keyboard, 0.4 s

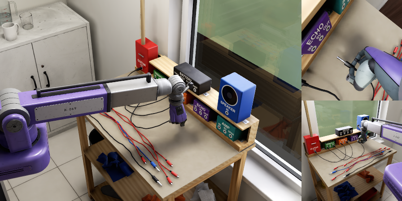R 112 1158 1385, -25 77 58, 40 63 -67, 0, tips 17 38 103, 19 60 104, 7 33 70, -8 29 64, -17 31 57. Base. Camera 2053, 0 61 80, 100 0 0

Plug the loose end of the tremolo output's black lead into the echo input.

> d12 f8 w13 i2 q3 j1
